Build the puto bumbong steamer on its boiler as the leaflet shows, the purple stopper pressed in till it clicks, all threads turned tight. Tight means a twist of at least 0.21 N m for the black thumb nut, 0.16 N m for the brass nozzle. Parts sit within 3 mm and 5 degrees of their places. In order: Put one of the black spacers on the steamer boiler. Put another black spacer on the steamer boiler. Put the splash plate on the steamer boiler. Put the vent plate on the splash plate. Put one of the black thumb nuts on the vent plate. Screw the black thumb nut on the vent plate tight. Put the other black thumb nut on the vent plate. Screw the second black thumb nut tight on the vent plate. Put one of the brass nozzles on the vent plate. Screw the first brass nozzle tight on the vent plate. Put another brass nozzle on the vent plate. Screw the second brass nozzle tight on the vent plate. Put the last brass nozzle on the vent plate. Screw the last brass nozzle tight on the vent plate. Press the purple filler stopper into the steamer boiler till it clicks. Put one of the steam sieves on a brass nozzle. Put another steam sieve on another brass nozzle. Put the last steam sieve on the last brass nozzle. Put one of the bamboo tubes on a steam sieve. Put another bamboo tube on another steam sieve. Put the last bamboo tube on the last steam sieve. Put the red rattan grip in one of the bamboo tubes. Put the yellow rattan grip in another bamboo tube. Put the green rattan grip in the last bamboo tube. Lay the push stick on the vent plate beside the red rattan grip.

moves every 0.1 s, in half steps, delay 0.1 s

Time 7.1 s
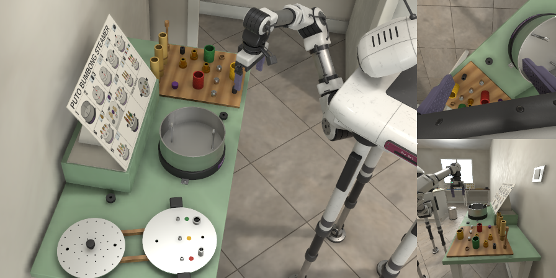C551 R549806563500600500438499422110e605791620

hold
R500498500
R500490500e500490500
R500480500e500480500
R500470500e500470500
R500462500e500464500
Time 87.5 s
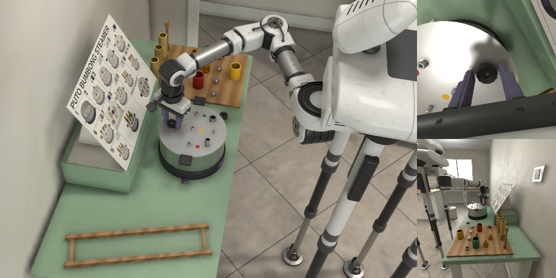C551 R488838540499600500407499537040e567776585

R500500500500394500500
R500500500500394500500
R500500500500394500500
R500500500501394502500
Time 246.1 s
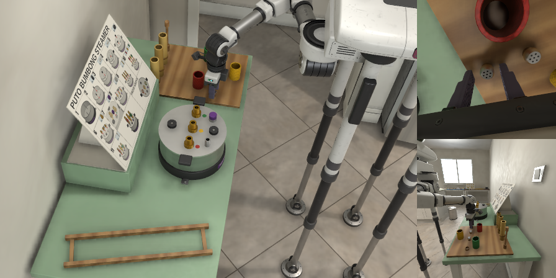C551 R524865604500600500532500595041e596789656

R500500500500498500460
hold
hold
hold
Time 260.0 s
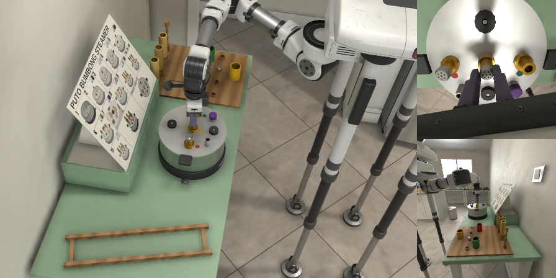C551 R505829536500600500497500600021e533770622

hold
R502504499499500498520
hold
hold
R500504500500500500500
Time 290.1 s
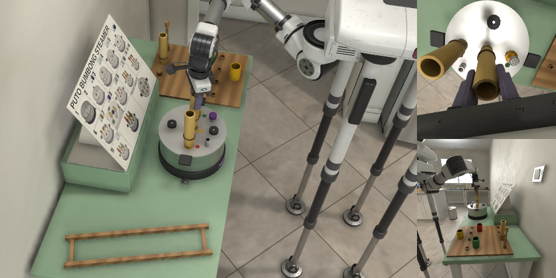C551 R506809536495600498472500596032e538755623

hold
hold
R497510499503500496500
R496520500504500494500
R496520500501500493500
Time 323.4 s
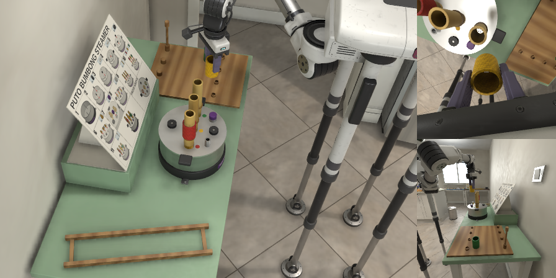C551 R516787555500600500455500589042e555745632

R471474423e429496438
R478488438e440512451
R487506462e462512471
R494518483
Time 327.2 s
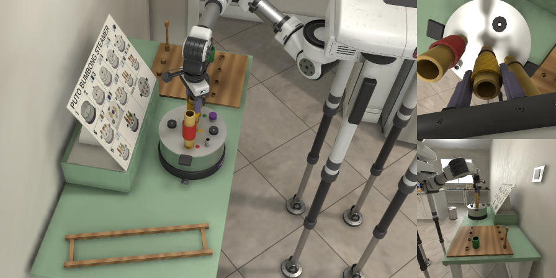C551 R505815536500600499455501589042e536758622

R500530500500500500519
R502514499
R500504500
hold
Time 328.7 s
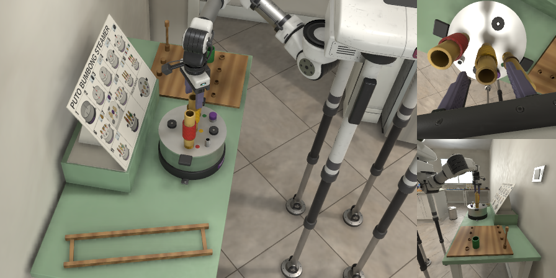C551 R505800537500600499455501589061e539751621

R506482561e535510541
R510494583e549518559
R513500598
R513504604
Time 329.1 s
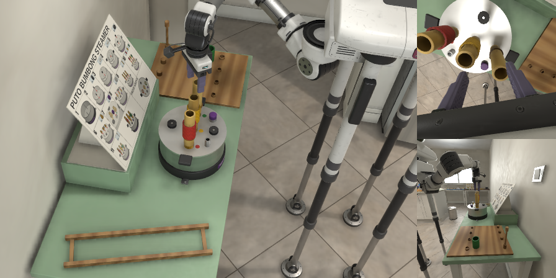C551 R506796551500600499455501589061e549754633

R512508602
R513518600
R513528598e580518549
R512538596e585508540
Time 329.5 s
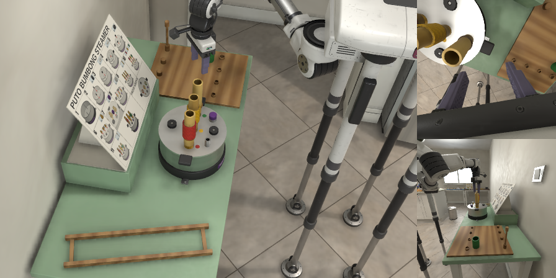C551 R509799573500600499455501589061e566760645

R513546593e578518534
R512550592
R511550590
R511550590
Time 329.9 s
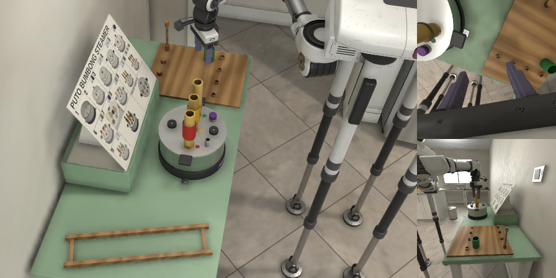C551 R512809594500600499455501589061e582767652

R511550590
R511552590
R511550590
R511550590
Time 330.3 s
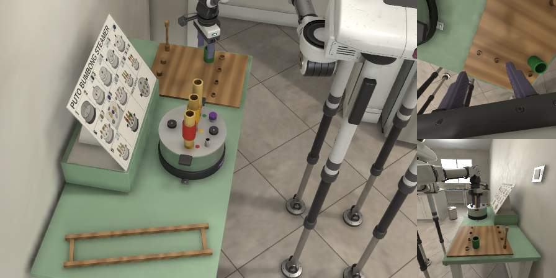C551 R515820613500600499455501589061e595775656

R511550590
R510550592
R510550592
R511550590
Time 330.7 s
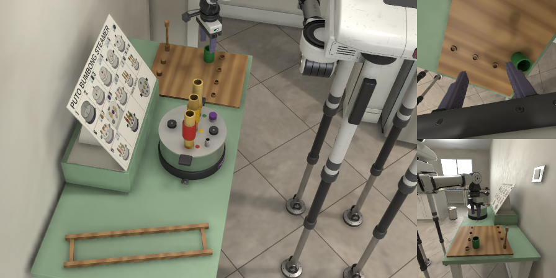C551 R517831633500600499455501589061e605782656

R510550588
R509550575
R507548558e513528499
R504538536e508528498
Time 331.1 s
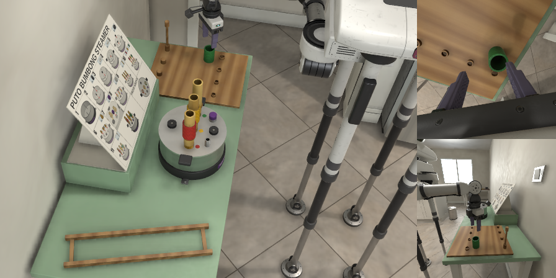C551 R519842650500600499455501589061e610787656

R502528514e502516499
R501516502
R500506500
hold
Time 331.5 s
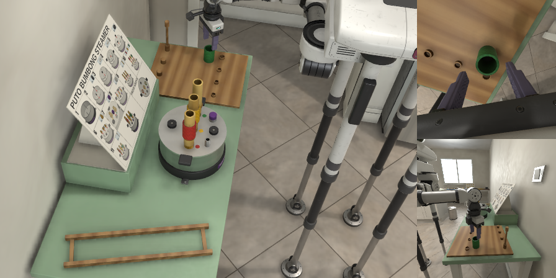C551 R520847654500600500455500590061e610790656

hold
hold
R500518500
R500538500501500502500
R500550500
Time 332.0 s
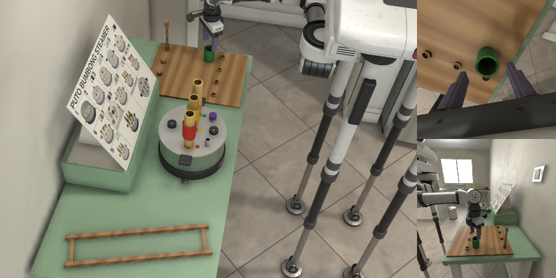C551 R520851654500600500455500590061e611792656

R500550500
R500540500
R500526500
R500514500
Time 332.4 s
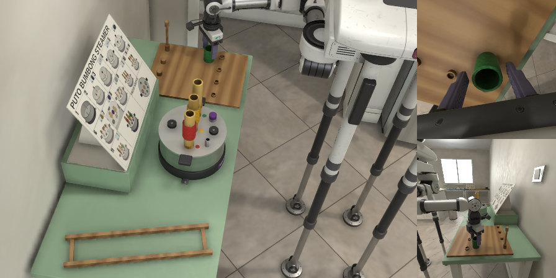C551 R520860654500600500455500589061e611796656

hold
hold
R500498500502500499460
R500498500502500499460
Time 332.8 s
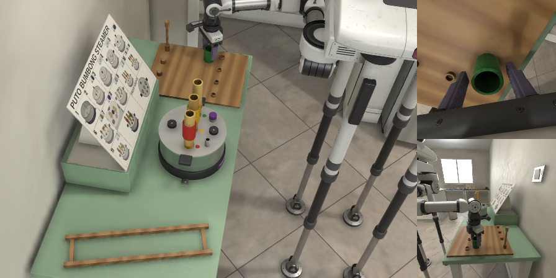C551 R520860654500600501455499590061e611796656

R500500500500500500460
R500500500500500500460
R500500500500500500460
R500500500500500500490
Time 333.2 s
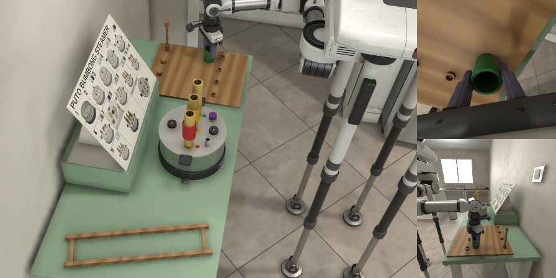C551 R520860654500600501455499590042e610796656

R500500500500500500490
R500500500500500500490
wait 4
R500476496
R499452487
R497438461
R496436435e490478502
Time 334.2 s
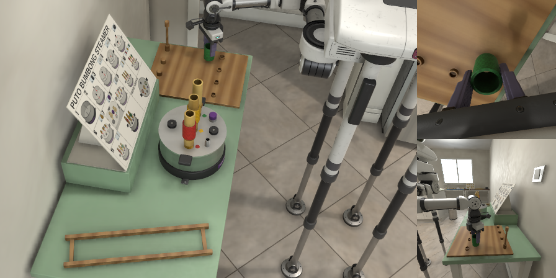C551 R520854652500600501456499590042e610791656

R494436421
R494438417
R496438416
R495438414
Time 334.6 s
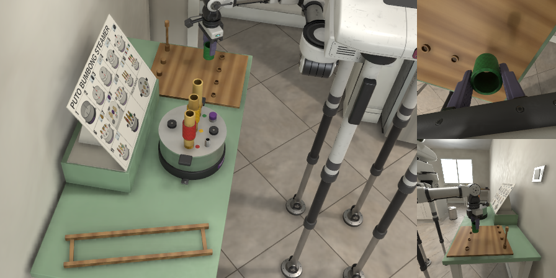C551 R518840635499600501455499589042e606785657

R495438414
R495438414
R495436414
R493436415
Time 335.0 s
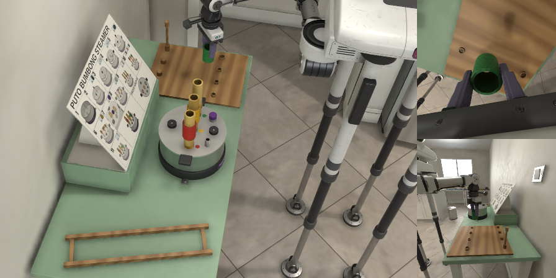C551 R517826616499600501455499590042e596777656

R493438415
R496438416
R496438416
R493438415
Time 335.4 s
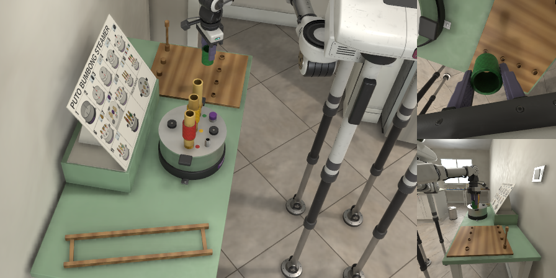C551 R516812597499600501455499589042e584767653

R493438415
R493438415
R493436415e436454462
R494436417
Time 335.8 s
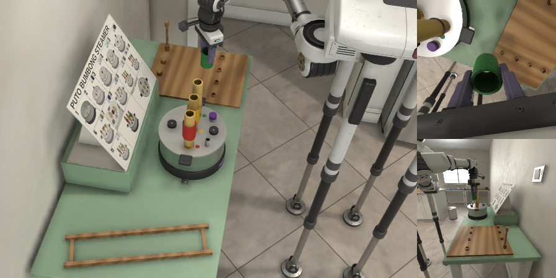C551 R515799579500600501455499589042e570756646

R493438419
R495440423
R496450434
R496464449
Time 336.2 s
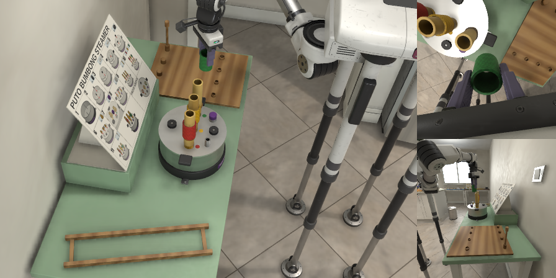C551 R513785561500600501455499589042e559746635

R496490469
R499512483
R499514494497500499500
hold
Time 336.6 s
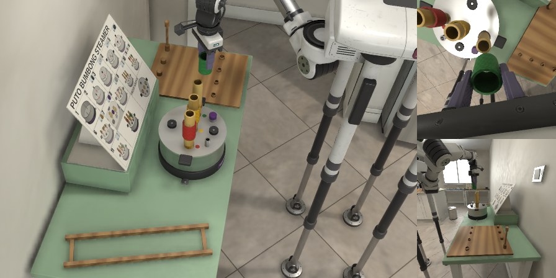C551 R513784555500600500455500589042e556744633

R501500502
hold
hold
hold
R495510498497500508500
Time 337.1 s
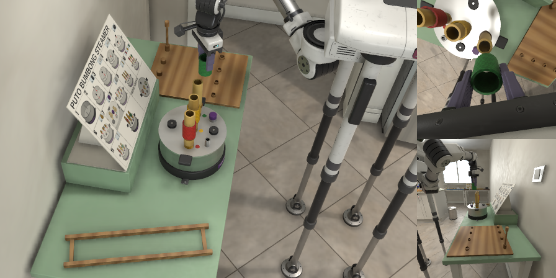C551 R513784555500600499455501589042e556745633

R491522495493500514500
R489528494491500518500
R487528495491500518500
R489524496493500514500
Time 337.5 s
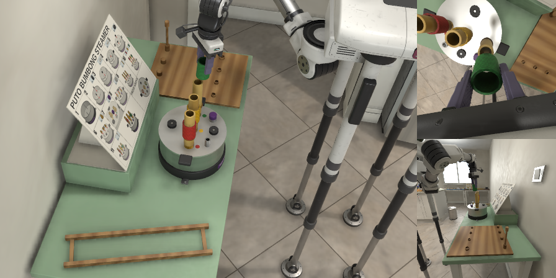C551 R511789554490599495455500589042e559749637

R494518496495500509500
R496512497
R495510498
R495508498
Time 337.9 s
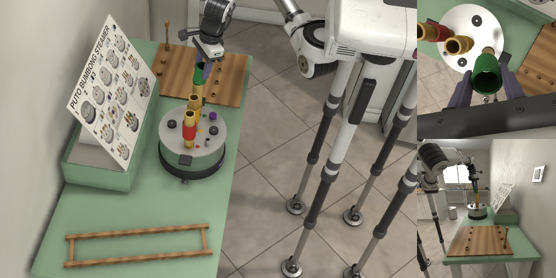C551 R510792554484598492455500589042e559751638

R495504498
R496504497
R496504497
R497508499503500496500
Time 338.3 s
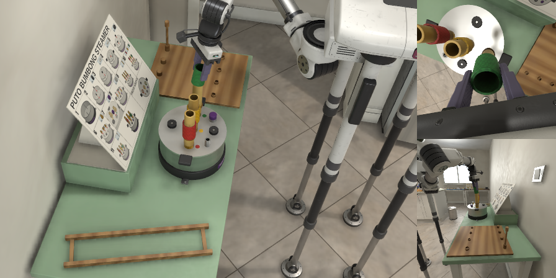C551 R509794553485598492455500589042e558751638

R497510499505500491500
R497510499508500485500
R497510499509500481500
R496508497508500483500
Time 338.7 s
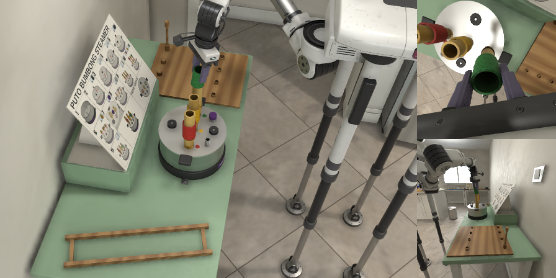C551 R508796553493600496455500589042e554750634

R497506499507500490500
hold
hold
hold
